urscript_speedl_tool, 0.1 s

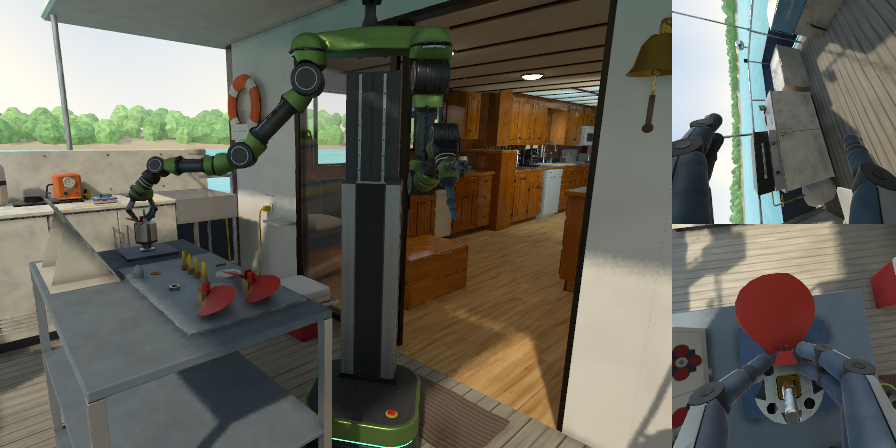R -803 307 1660, -21 92 33, 78 -4 62, 28, tips 0 -23 146, 12 22 146, -12 23 146. L 321 125 1063, -1 37 -93, 1 93 37, 126, tips 0 75 145, 12 -74 147, -12 -74 147. Base. Camera 456, 0 20 98, 100 0 0

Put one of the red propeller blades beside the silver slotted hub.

speedl(in_tool([0.016, 0.004, -0.038, 0.00, 0.00, 0.00]), a=5) # right
rq_move(198) # right
set_thumb([0.000, 0.000, 0.000]) # right
set_index([0.000, 0.000, 0.000]) # right
set_middle([0.000, 0.000, 0.000]) # right
speedl(in_tool([0.000, 0.000, 0.000, 0.00, 0.00, 0.00]), a=5) # left
rq_move(0) # left
set_thumb([0.000, 0.000, 0.000]) # left
set_index([0.000, 0.000, 0.000]) # left
set_middle([0.000, 0.000, 0.000]) # left
set_base([0.000, 0.000, 0.00])
